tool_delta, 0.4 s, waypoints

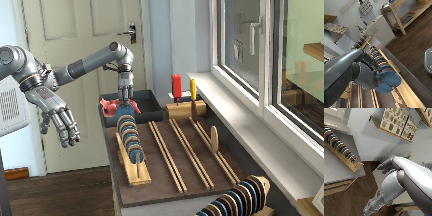R -304 519 1253, 0 100 0, 79 0 -61, 96, tips 17 -13 122, 29 106 123, 6 107 125, -18 107 121. L -201 723 2049, 2 99 -13, -10 13 99, 0, tips 17 -39 123, 24 -55 124, 6 -54 124, -13 -42 57. Base. Camera 1727, -2 34 94, 100 5 0

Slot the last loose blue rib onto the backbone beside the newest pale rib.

R499500500 L500504530501500499500t506465481i499518491m500518489r500501500 B500500500
